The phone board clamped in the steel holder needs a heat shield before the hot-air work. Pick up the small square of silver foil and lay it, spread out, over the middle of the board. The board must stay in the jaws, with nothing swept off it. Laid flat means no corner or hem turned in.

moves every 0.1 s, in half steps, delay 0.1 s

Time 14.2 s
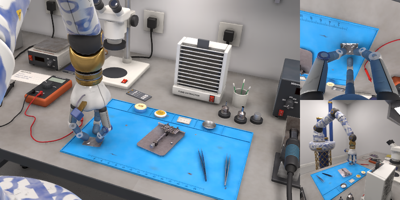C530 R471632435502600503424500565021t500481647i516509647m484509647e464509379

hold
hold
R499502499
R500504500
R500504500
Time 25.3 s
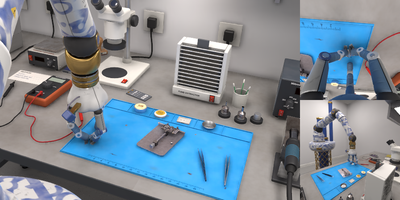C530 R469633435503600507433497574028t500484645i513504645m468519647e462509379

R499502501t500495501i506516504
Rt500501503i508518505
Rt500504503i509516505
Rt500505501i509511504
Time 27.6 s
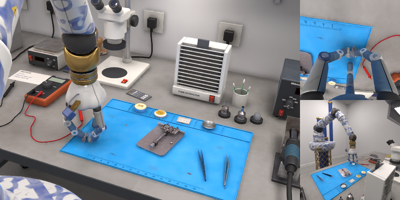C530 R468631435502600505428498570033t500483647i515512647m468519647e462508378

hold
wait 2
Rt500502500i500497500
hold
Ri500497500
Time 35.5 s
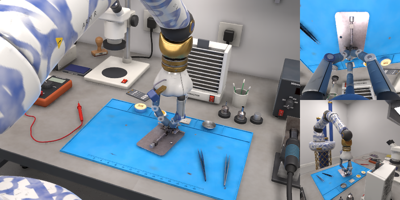C530 R518626444502600502456499590020t500492647i508505647m468519647e488523378

R500504500
R500502500
R500502500
R500502500
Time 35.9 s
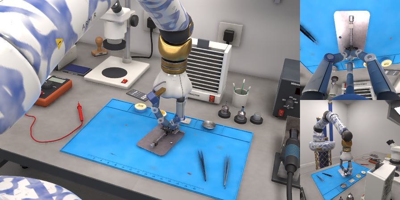C530 R518627444502600503456499590020t500492647i508505647m468519647e488523379

R500502500
R500502500
R500502500
R499502499
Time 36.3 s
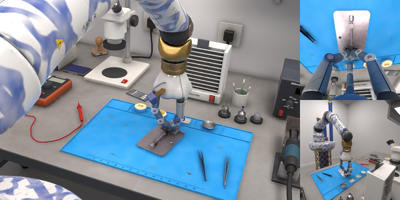C530 R518628444502600503456499590020t500492647i508505647m468519647e488524379

R499502499
R500500500i497497498
hold
Ri498496498
hold
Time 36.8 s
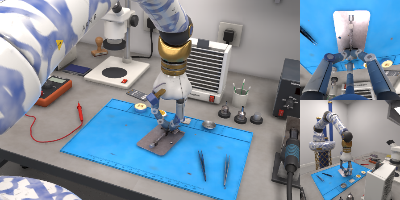C530 R518628444502600503456499590020t500492647i508505647m468519647e488524379

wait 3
R501502499
R501504499
hold
Rt500502499
Rt500503498
hold
hold
R500504500t500502499i499497499
R500504500500500503500
hold
hold
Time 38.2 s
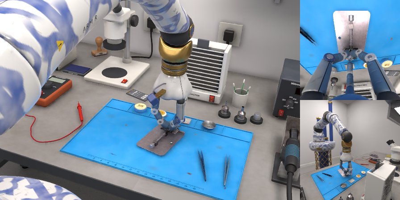C530 R518628444501600503456498590020t500492646i508505646m468519647e489524379

hold
Rt500498500i502499500
hold
hold
Rt500498500i502500500
hold
Rt500497501i502501501
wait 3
Rt500498500i502501500
hold
hold
Rt500498500
Ri501501500
Rt500498500
Rt500498500
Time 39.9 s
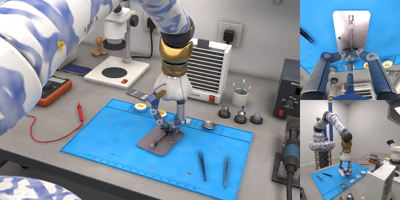C530 R518629444501600503456498590023t500489644i509505644m468519647e489525379

Ri502501500
Rt500498500
Rt500497501
Rt500496501
Rt500496501
Rt500496501i502501500
R501502499t500496502
R501502501500500497500t500495502
Rt500494502i502501500
hold
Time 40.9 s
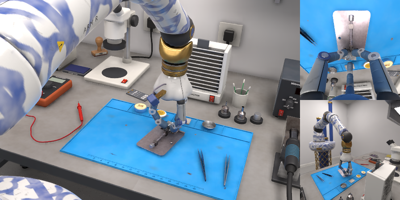C530 R518629444502600503455498590028t500485645i512507644m468519647e489525379

Ri502501501
R501504499t500497502i503501501
Rt500498502i503501501
Rt500496501i501501500
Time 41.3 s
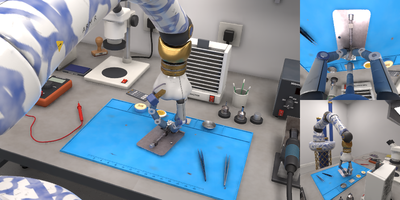C530 R518629444502600503455499590030t500483645i514508645m468519647e488525379

Rt500498500i501501500
Ri501501500
Rt500498500
Rt500498500i501501500
hold
Rt500497501
Rt500496501
Rt500495502i501501500
hold
R501502499t500497501
Rt500496502i502501500
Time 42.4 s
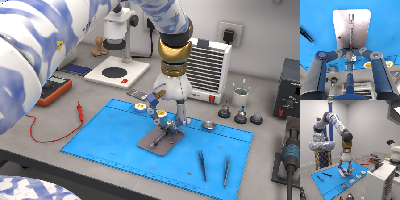C530 R518629444502600503455499590033t500481644i515509644m468519647e489525379

Rt500494502
Rt500498501i499499500
Rt500499501
Rt500501501
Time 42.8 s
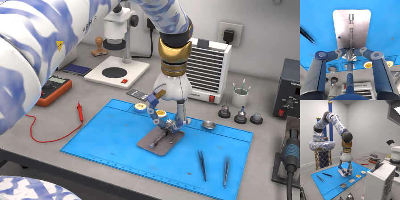C530 R518629444502600503455499590034t500480644i516509644m468519647e489525379

Rt500501501
Rt500501501
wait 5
R499502501
R499500501
R499498501
R500496500
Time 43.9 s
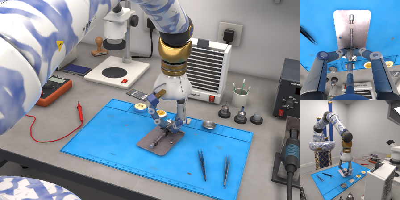C530 R518629444502600502455499590032t500482645i515508644m468519647e489525379

R500492500
R500488500
R500486500
R500488500
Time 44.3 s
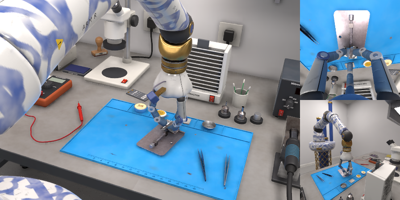C530 R518627444502600503455499590032t500482646i515508644m468519647e488523379

R500492500
hold
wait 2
R501500499t500502500i498499500
hold
